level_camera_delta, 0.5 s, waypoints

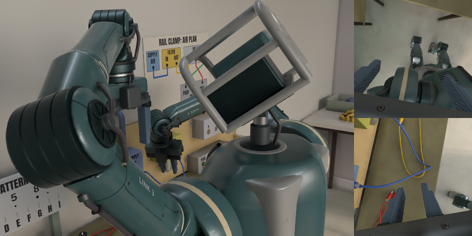R -42 479 1112, 12 90 42, 96 1 -29, 30. L -109 222 625, 0 100 0, 64 0 77, 110. Base. Camera 677, -1 27 96, 100 3 0

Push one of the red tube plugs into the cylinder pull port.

R500500501500500500500 L501500501 B501525500
